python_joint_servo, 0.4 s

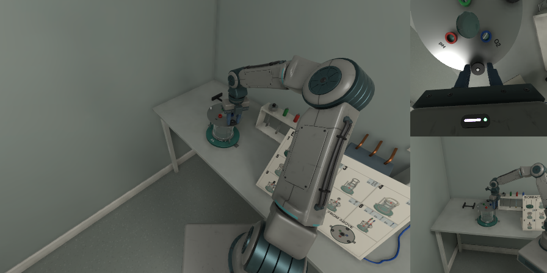R joints 31 42 50 93 -36 62 -164, 601 20 183, 0 -2 -100, 24 -97 2, 35. Torso joints 575. Base. Camera 2 150 734, 67 0 -74, 1 -100 0
arm.servo_j([0.544, 0.728, 0.878, 1.627, -0.634, 1.091, -2.870])
arm.gripper.move(0.035)
torso.move(0.575)
base.move(0.000, 0.000, 0.000)

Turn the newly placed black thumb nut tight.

arm.servo_j([0.530, 0.718, 0.853, 1.626, -0.611, 1.083, -2.772])
arm.gripper.move(0.022)
